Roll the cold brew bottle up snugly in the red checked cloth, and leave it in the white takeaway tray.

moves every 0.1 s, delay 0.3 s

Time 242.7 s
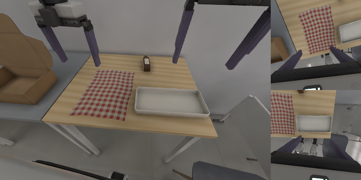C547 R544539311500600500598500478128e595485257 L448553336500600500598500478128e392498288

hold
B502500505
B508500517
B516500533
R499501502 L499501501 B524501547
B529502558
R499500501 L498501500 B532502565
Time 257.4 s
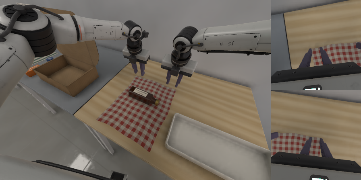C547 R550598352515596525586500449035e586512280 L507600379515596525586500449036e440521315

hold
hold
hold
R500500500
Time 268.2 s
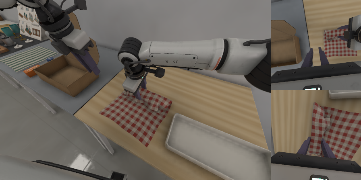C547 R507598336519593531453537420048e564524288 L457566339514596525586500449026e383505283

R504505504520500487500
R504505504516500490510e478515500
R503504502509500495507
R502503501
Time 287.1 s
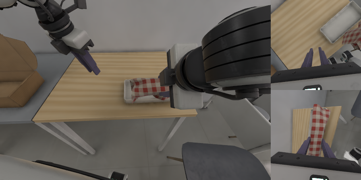C547 R523564316497578563504563422048e600507269 L457565339514596525586501449026e383505283

hold
hold
hold
hold
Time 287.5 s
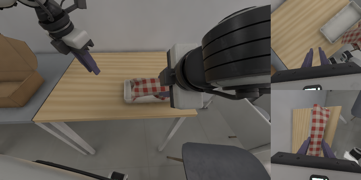C547 R523564316497578563504563422048e600507270 L457565339514596525586500449026e383505283

hold
hold
hold
hold
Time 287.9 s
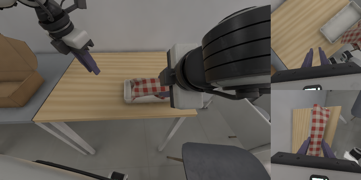C547 R523564316497578563504563422048e600507270 L457565339514596525586500449026e383505283

hold
hold
hold
hold
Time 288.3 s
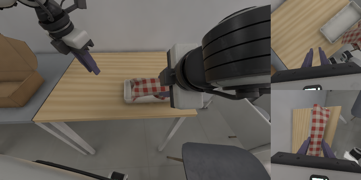C547 R523564316497578563504563422048e600507270 L457565339514596525586500449026e383505283

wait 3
R500512502503501500500
R500525504505501500500
R500531506508501501500
R500531507510501501500
R500528509511500500500
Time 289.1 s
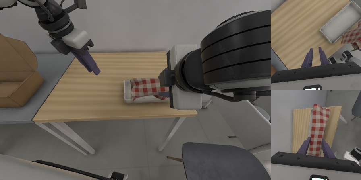C547 R523566317497577564504564423048e600509271 L457565339514596525586500449026e383505283

R499522515512499500500
R498514522513500501500
R498506527512500501500
R499503530508500500500e497506503
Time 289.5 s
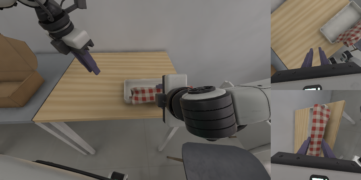C547 R523580320497567574502574433048e598518275 L457565339514596525586500449026e383505283

R499505532e498502502
R498508531
R498510528
R499512524
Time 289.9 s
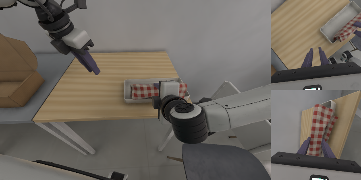C547 R523585331497555584502584445048e596525278 L457565339514596525586500449026e383505283

R499514521
R499513519
R499511517
R499509514
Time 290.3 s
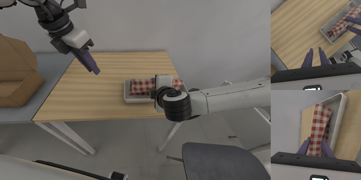C547 R522590344497554584502584446048e595528279 L457565339514596525586500449026e383505283

R499507511
R499503506
R500501501
hold
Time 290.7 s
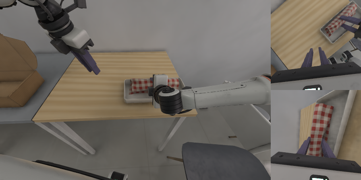C547 R522596351497554584502584446048e593532281 L457565339514596525586501449026e383505283

hold
hold
hold
hold
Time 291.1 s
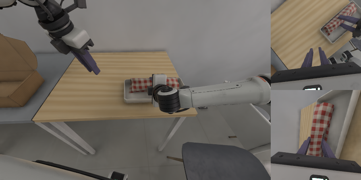C547 R522597354497554584502584446048e592532281 L457565339514596525586501449026e383505283

hold
R500501500499500500510
R500501500499500500506
hold
R500501500500500501500
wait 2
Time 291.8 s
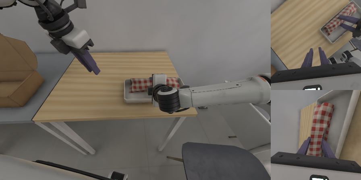C547 R522597354497554584503584446048e592532281 L457565339514596525586500449026e383505283

R500499500500500500497
hold
R500498499
R500493494
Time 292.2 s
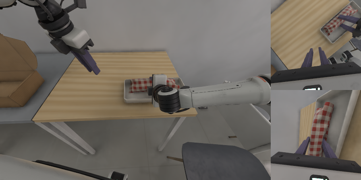C547 R522597354497554584502584446051e592533281 L457565339514596525586500449026e383505283

R500486486499500500540e505487497
R501476477497500500540e506477495
R502466470493500500540
R502461465490500499540
